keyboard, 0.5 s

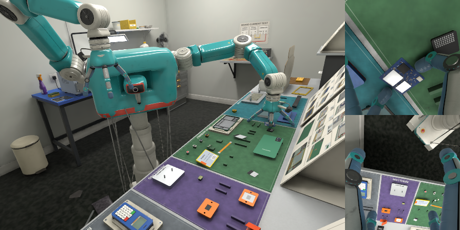R -221 160 637, 0 100 0, 94 0 34, 126, tips 0 -73 123, 72 0 123, 0 72 123, -72 0 123. L 436 448 870, 1 100 0, -37 1 -93, 48, tips 0 31 111, 96 0 108, 0 -31 111, -96 0 109. Base. Camera 447, -3 39 92, 100 7 0

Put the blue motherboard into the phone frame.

L> r1 x23 thumb 0 -4 0 middle 0 4 0
